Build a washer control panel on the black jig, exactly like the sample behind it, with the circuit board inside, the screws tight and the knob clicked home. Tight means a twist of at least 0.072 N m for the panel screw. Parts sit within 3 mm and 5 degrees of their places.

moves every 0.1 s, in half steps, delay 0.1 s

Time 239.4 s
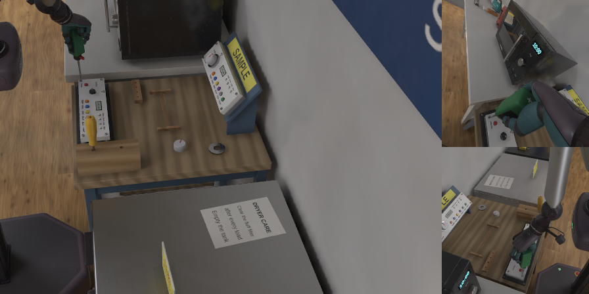C542 R387754664499600503552498585035t522522624i523573626m505571626r490543556l478542551e387623600

R545488389
R542490383499506502500
R538492378
R533492375500506500500
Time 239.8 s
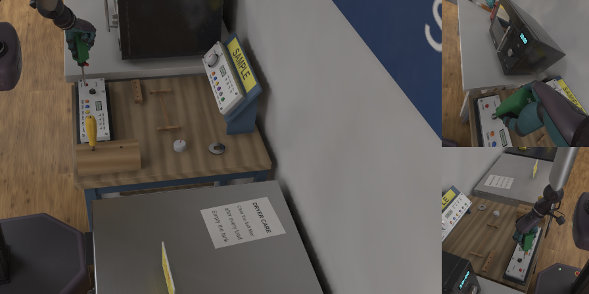C542 R395750646498600502555499583035t522522624i523573626m505572626r490543556l478542551e382620581

R530494375500506500500
R529498374499506502500
R526500375499506502500
R522502373499506502500
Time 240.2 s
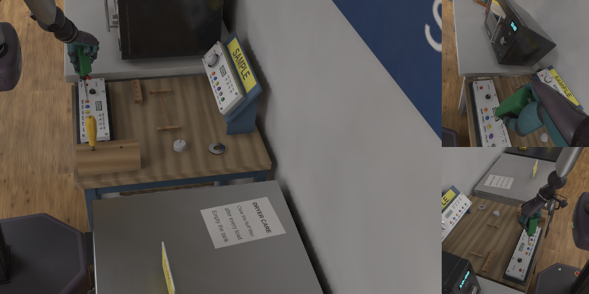C542 R400750625498600502558499582035t522522624i523573626m505572626r490543556l478542551e373623557

R515502373500506500500
R507506375500506500500
R503512382e392554412
R497518406499504502500e422546440
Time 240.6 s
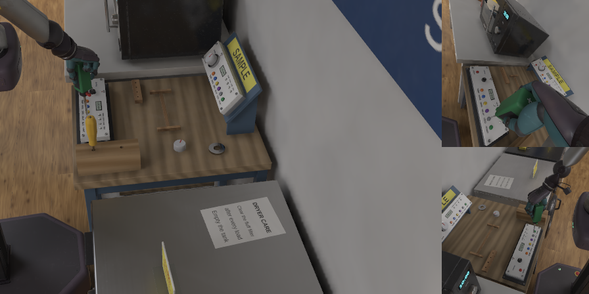C542 R404750603498600502560500580035t522522624i523573626m505572626r490543556l478542551e356632534

R495520436t500539484i498479494m500481492e452534463
R493516465499502502500
hold
hold
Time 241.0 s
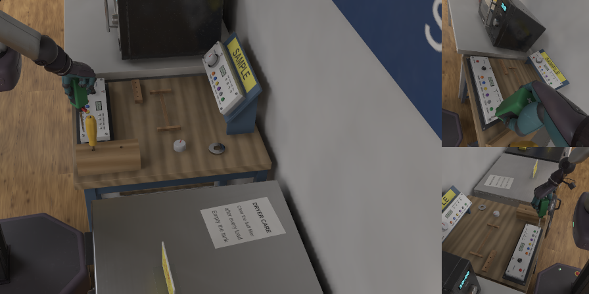C542 R403754590497600502562500579035t522522624i523573626m505572626r490543556l478542551e345639525

R500498500
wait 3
R499498502
R498498503
hold
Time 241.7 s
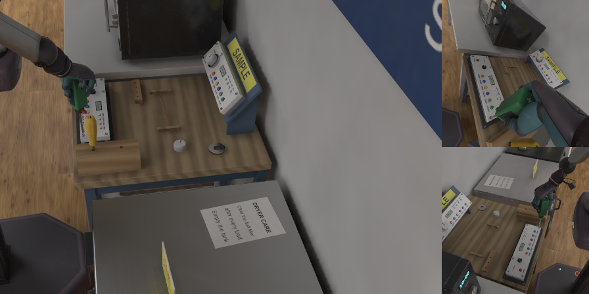C542 R403754589497600502562500579035t522522624i523573626m505572626r490543556l478542551e345639525

hold
R499498502
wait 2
R500502500t501539484
R500506500
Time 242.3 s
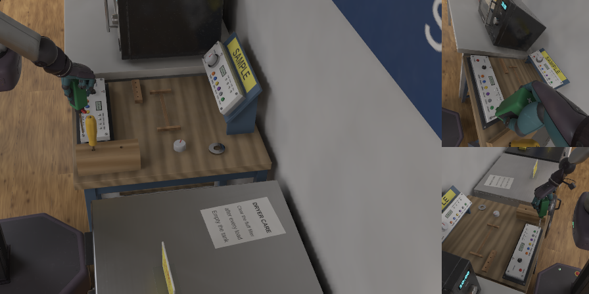C542 R403754589497600502562500579035t522522624i523573626m505572626r490543556l478542551e345639525

R500506500
R499504502
hold
hold
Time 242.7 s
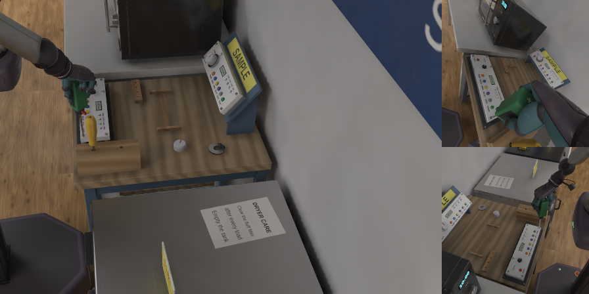C542 R403756589497600502562500579035t523522624i523573626m505571625r490543556l478542551e346639524

hold
R498500499
R498502499
R500504500
R499506502
R499508502
hold
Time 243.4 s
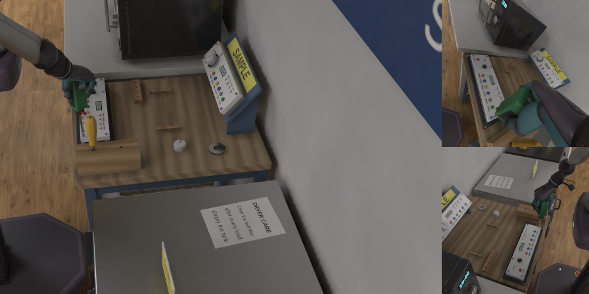C542 R403756589497600502562500579035t523522624i523573626m505571625r490543556l478542551e347639524

hold
hold
hold
hold
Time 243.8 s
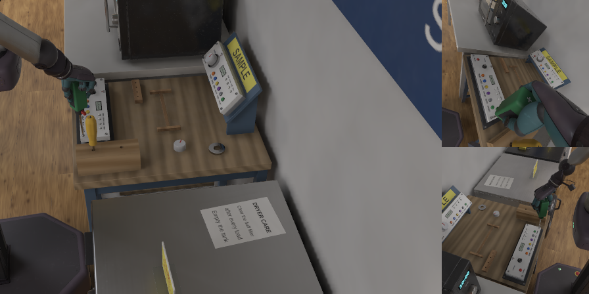C542 R403756589497600502562500579035t524522624i523573626m505571625r490543556l478542551e347639524

R500508500
Ri499479494m500482494
hold
hold
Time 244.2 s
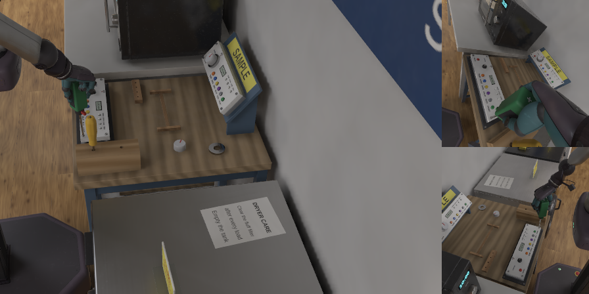C542 R403756589497600502562500579035t524522624i523573626m505571625r490543556l478542551e347640524

hold
R497508501
hold
hold
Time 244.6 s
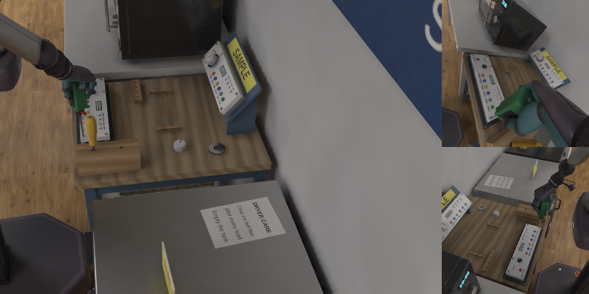C542 R403756589497600502562500579035t524522624i524573626m505571625r490543556l478542551e347640524

hold
hold
hold
hold
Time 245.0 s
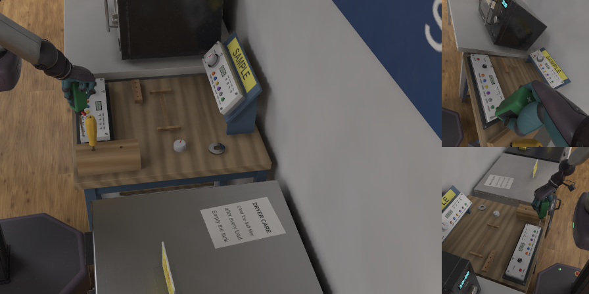C542 R403757589497600502562500579035t524522624i524573626m505571625r490543556l478542551e347640524

hold
R499508502
hold
hold
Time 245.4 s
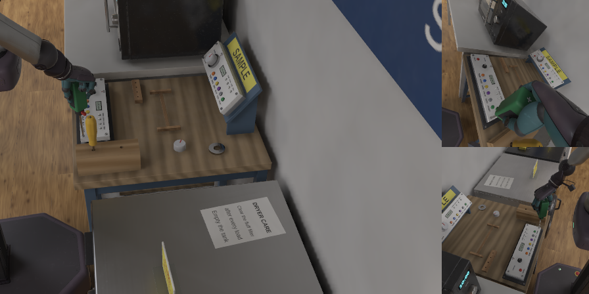C542 R403757589497600502562500579035t524522624i524573626m505571625r490543556l478542551e347640524

hold
hold
hold
hold
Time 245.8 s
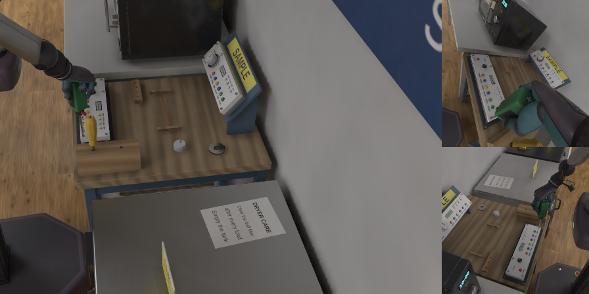C542 R403757589497600502562500579035t524522624i524573626m505571625r490543556l478542551e348640524

R499508502
hold
hold
hold
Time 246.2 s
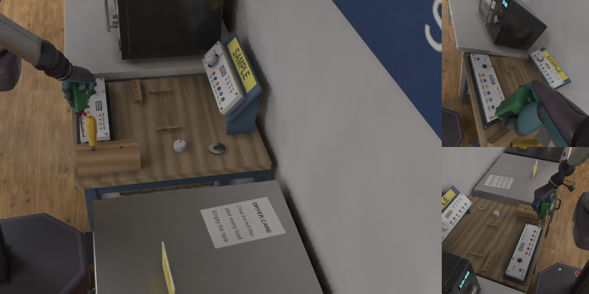C542 R403757590497600502562500579035t523522624i525573626m505572625r490543556l478542551e348640524

R498508499
hold
hold
Rt507539484i497481494m498478491
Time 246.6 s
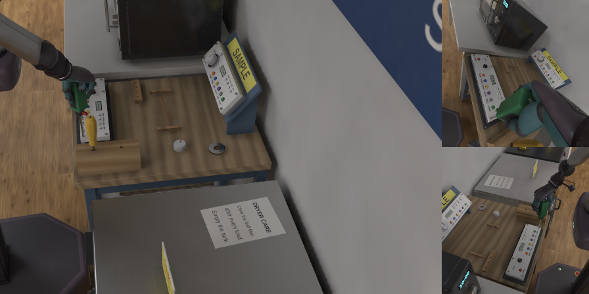C542 R402757590497600502561500579036t517522624i525572625m506574626r490543556l478542551e348640524

Rt512539484m498476491
hold
Rt515540483i496483495
Rt516540483
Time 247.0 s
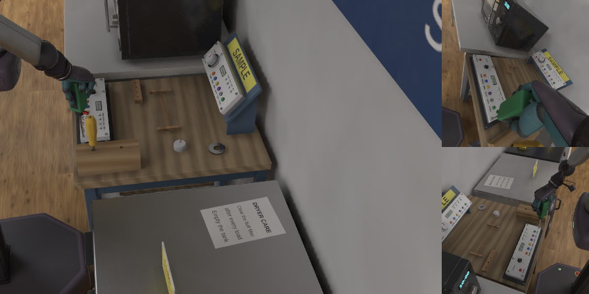C542 R402757590497600502560500580036t512522624i526571625m507575626r490543555l478542551e348641523

hold
R504504498498500499500t517540483i496482495
R504502498498488499500
R503500499500478500500
R503496499500472500500
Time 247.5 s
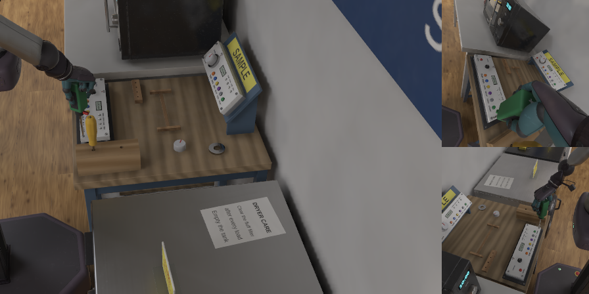C542 R402757590497600502557500582036t514522624i525571625m506575626r490543556l478542551e347642522

R502492501500474500500
R502490501500480500500t513540483i496480494m499478492
R501484503500488500500
R499480502500494500500
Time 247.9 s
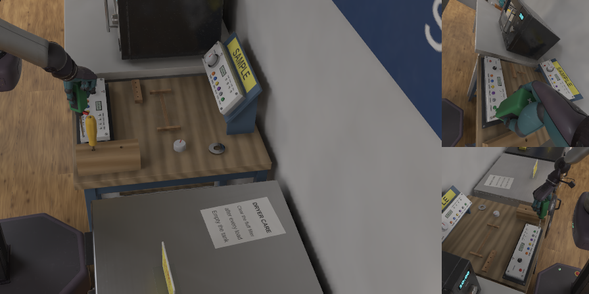C542 R403757590496600501542500591036t521521624i524572625m505572626r490543556l478542551e347647519

R500472500500500500500t498539485m501480492
R504460498500508500500
R515446491500520500500
R526446481500530500500
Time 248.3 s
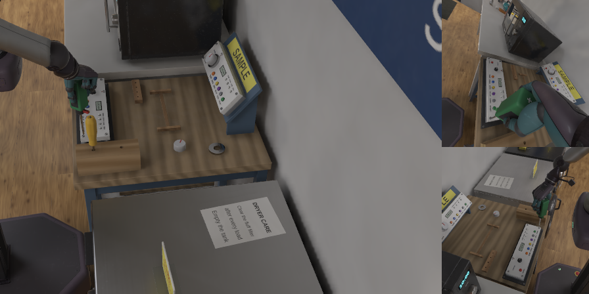C542 R404754590496600501539500592035t521521624i523572626m506572626r490543556l478542551e345647519

R543448472500538500500
R555448468500542500500
R560450464499544502500
R564454462499544502500
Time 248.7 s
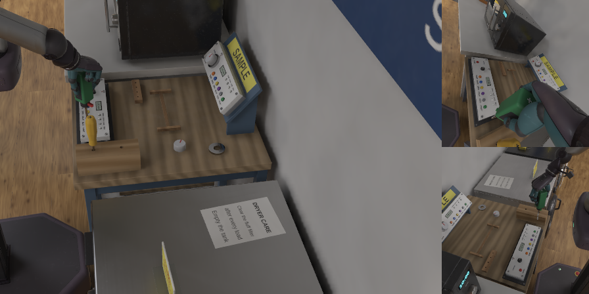C542 R410745585497600502557500582035t520521624i523572625m506572626r490543556l478542551e339639524

R567460459500542500500
R569468458500542500500
R571480457498544499500t501539485
R571494457498544499500
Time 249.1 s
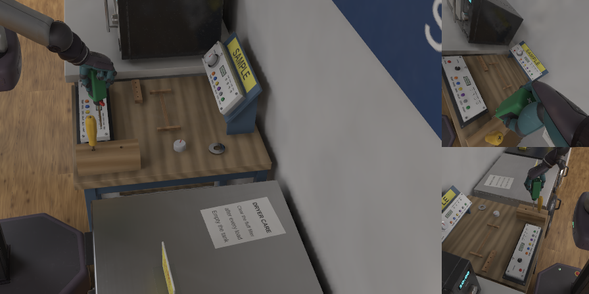C542 R420738579496600503574501567035t520521624i523572625m506572626r490543556l478542551e340632530

R564516462498542499500
R551538468500542500500
R533550478500536500500
R516548489498530499500
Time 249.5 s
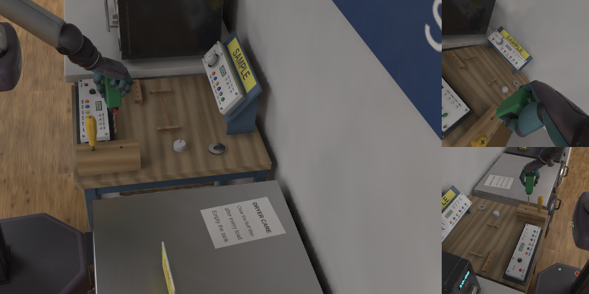C542 R433740571497600503590501543035t520521624i523572625m506572626r490543556l478542551e349628536

R505534496498520499500
hold
R497506501
R497500501
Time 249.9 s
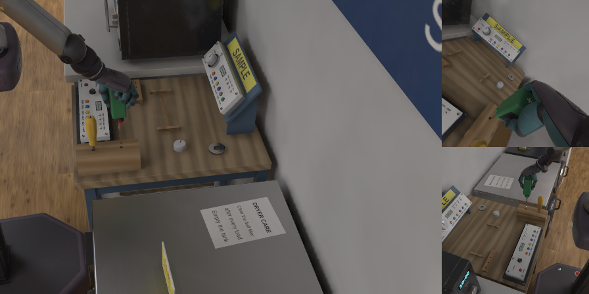C542 R435747570497600503595501530035t520521624i523572625m506572626r490543556l478542551e358627540

hold
hold
R499500502500504500500t502539485
R498504503502506501500
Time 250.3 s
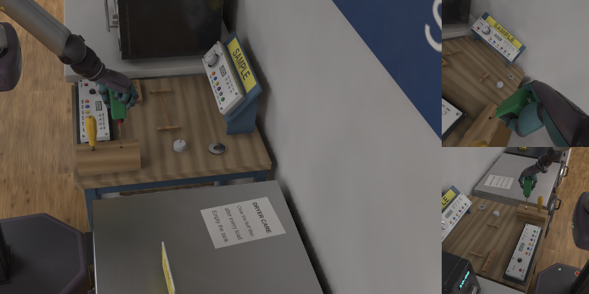C542 R435747570498600503596501529035t520521624i523572625m506572626r490543556l478542551e358627540

R499508506502508501500
R499508506502508501500
R498508503
R499508502500504500500
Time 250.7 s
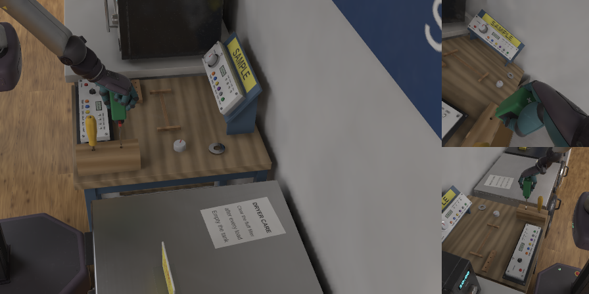C542 R435749571497600504597502525035t521521624i523572625m506572626r490543556l478542551e360627542

R497512501
R497514501
hold
hold
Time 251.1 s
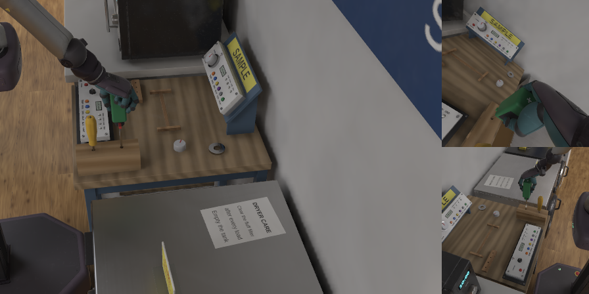C542 R435752571497600504597502524035t521521624i523572625m506572626r490543556l478542551e363627542

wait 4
R497496501
hold
hold
R497502501500498500500
R497510501
R500522500500496500500
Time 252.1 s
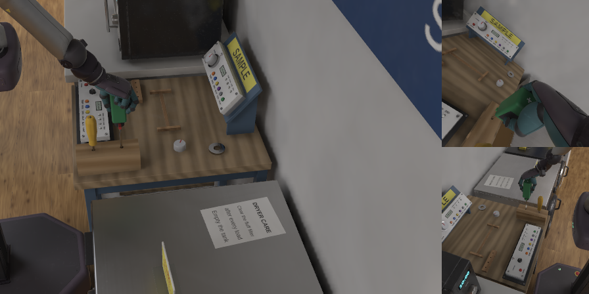C542 R435752571497600504597502524035t521521624i523572625m506572626r490543556l478542551e363628541

R500534500
R497552501
R496574500t498538485
R494582501
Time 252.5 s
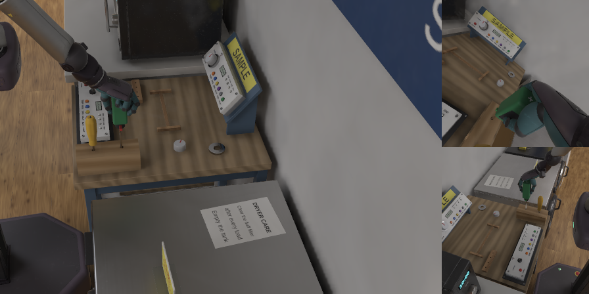C542 R436754570498600504597501526035t522522624i523572625m506571625r490543556l478542551e366630539

R499552502t498530490i499484496m500486495
R494524501t500511498i500495499m500495499
R494508501t501499500i500501500m500501500
Rt501497500i499503500m500503500
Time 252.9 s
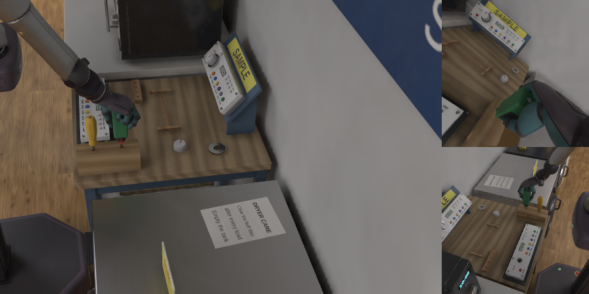C542 R436767571497600504597502526036t521521624i523572625m506572625r490543556l478542551e374638535

Rt501496500i499505500m500505500
Rt497486500i500515500m500515500r500498504l500499504
Rt495488500i501512500m500511500r500499504l500499503
Rt494493500i501507500r500498507l501498506
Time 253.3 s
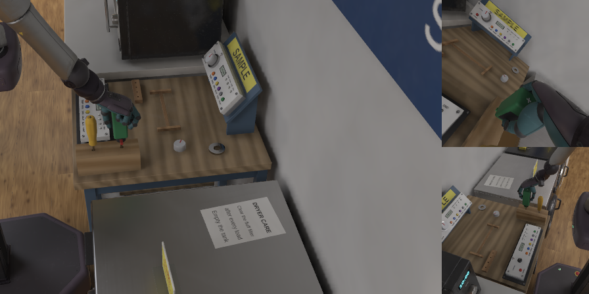C542 R435767571497600504597502526049t522515625i523579625m506578625r490543556l478541551e374638536

Rl500500503
Rt498501500i500499500r500500504l500500503
Rt499501500r500500502l500500502
Rr500500502
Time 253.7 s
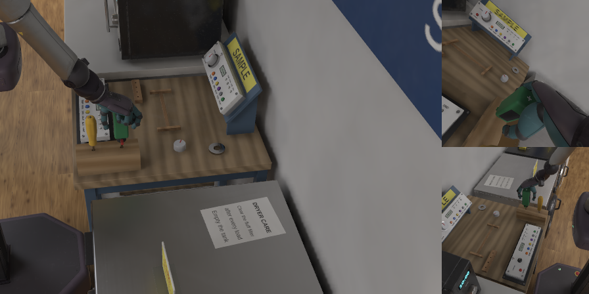C542 R435767571497600504597502526063t516508624i524586625m506586625r490541563l478540557e374638536

hold
Rr500500502l501500501
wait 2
R499484502l500499501
R499470502
R497458501
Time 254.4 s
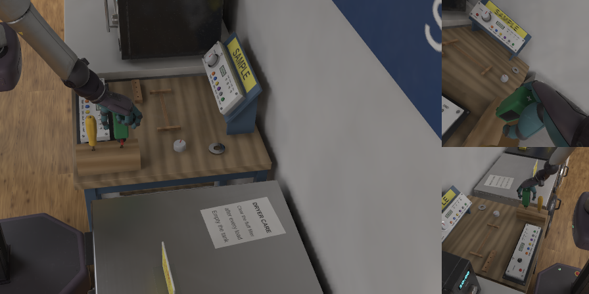C542 R435766571497600504597502526063t515508624i524586625m506586625r490541566l479540559e374637536

R497452501
R498450499
R498450499
R497452501
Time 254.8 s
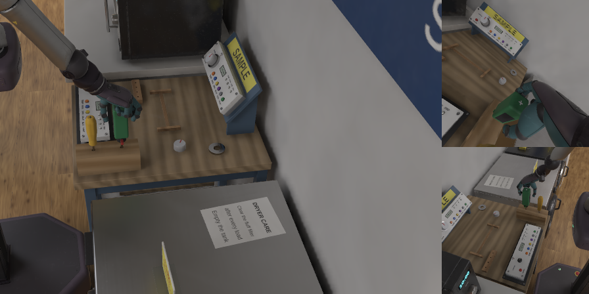C542 R435759571497600504597502526063t515508624i524586625m506586625r490541566l478539560e368632539

R497452501
R499450502
R502448501t500499500i500501500m500501500
R511446505
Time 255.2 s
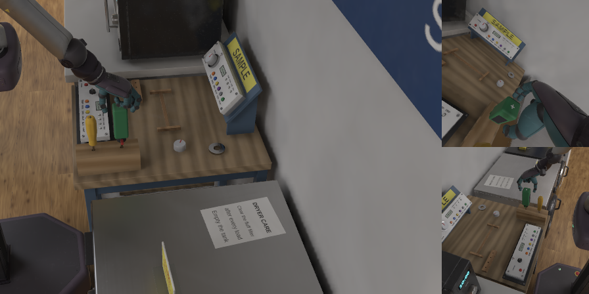C542 R435750571497600504597502526063t515508624i524586625m506586625r490541566l478539560e362627541

R527450510
R555470518500502500500
R580496526498502499500
R599524533498502499500
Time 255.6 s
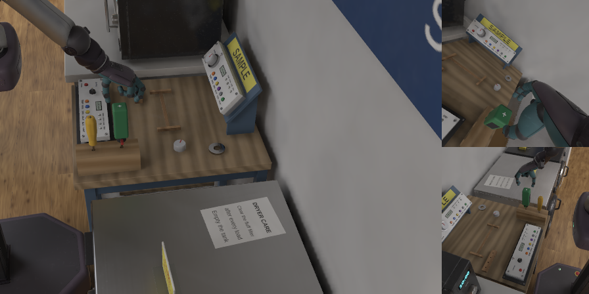C542 R440742572497600504597502525064t515507624i524586625m506586625r490541566l478539560e359623545

R607544536
R607558536498502499500
R605566535497502498500
R604570534
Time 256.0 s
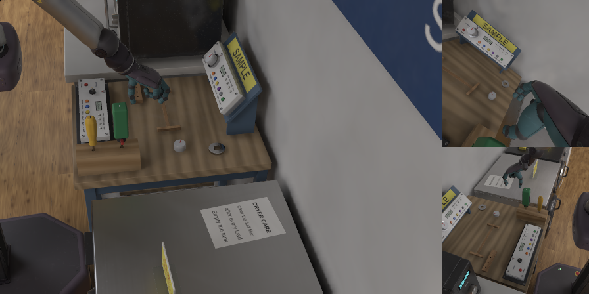C542 R458748577497600504597502524064t515507624i524586625m506586625r490541566l478539560e378628551

R599574533498502496500
R598578532498502496500
R594580530498504496500
R594584530
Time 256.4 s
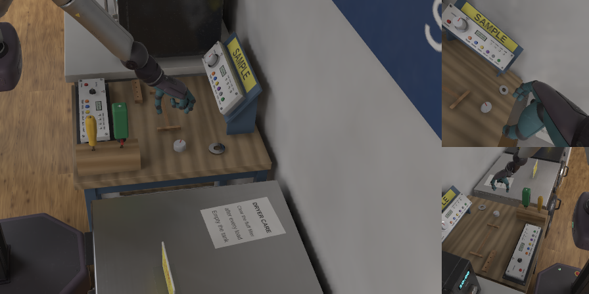C542 R476761583498600502597502524064t515507624i524586625m506586625r490541566l478539560e397640558

R593586529
R591588528498502496500
R589590527
R582592527498502496500
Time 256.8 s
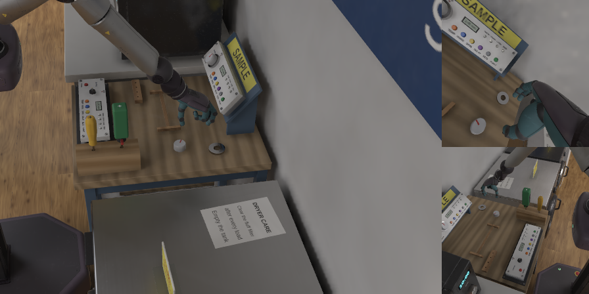C542 R492776588498600502598501522064t515507624i524586625m506586625r490541566l478539560e412656565

R575592523
R557580519498504496500
R536566510
R518540504
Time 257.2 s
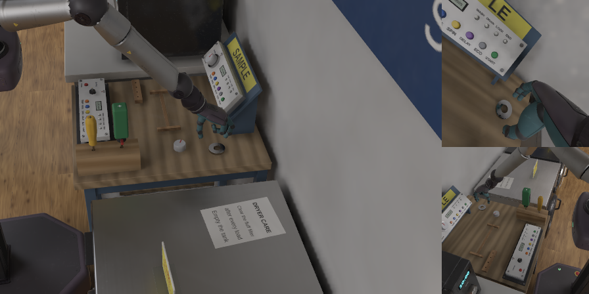C542 R506791593499600501598501521064t515507624i524586625m506586625r490541566l478539560e421674572

hold
hold
R498500499500500500500
hold
